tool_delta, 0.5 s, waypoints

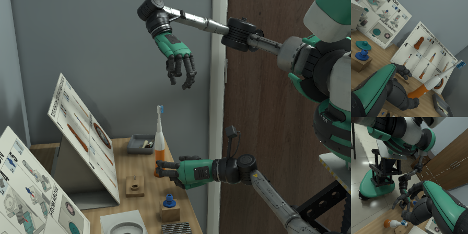R 11 279 1065, 0 100 0, 67 0 -74, 38, tips 15 20 124, 24 73 125, 6 73 126, -10 41 66, -22 40 59. L -14 493 999, -55 21 80, 82 0 57, 60, tips 15 -9 124, 24 -84 125, 6 -84 125, -10 -40 66, -21 -39 60. Base. Camera 562, 0 34 94, 100 1 0

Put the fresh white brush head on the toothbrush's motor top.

R500500500500500500501t500500500i500500500m500500500r500500500l500500499 L507501473500500500501t500500500i500501500m500500500r500500500l500500500 B500500500
